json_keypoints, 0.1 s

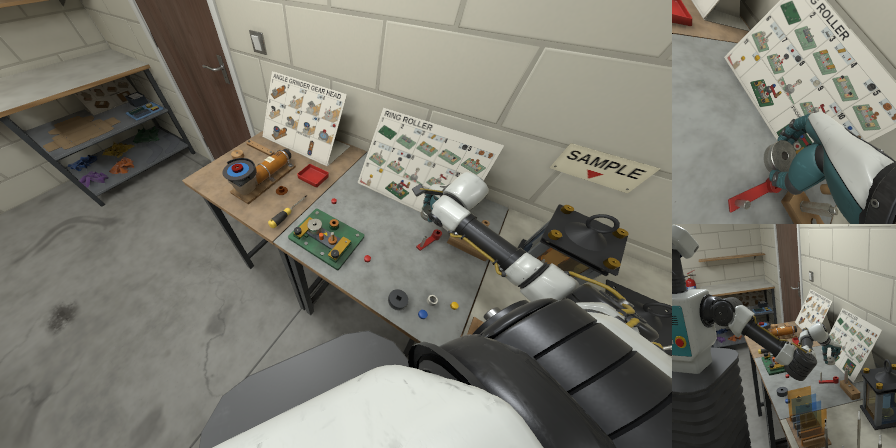R 415 -513 110, 1 0 -100, 87 -50 1, 42, tips 14 18 124, 24 74 125, 7 75 126, -10 43 55, -22 42 50. Base. Head -22 52. Camera 56 -46 701, 57 -22 -79, -38 -93 -1
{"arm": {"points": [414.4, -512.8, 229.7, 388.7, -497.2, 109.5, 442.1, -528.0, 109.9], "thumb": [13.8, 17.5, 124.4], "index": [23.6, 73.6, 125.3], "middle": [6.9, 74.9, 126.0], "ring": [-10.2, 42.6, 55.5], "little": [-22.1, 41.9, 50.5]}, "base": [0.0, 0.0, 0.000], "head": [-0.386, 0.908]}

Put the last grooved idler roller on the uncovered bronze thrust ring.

{"arm": {"points": [415.6, -507.6, 232.6, 396.1, -496.1, 112.4, 436.9, -519.7, 112.7], "thumb": [15.3, 41.5, 119.4], "index": [22.2, 62.6, 123.1], "middle": [6.6, 61.5, 122.4], "ring": [-10.6, 42.0, 55.8], "little": [-21.7, 41.9, 50.4]}, "base": [18.1, 39.0, -0.054]}
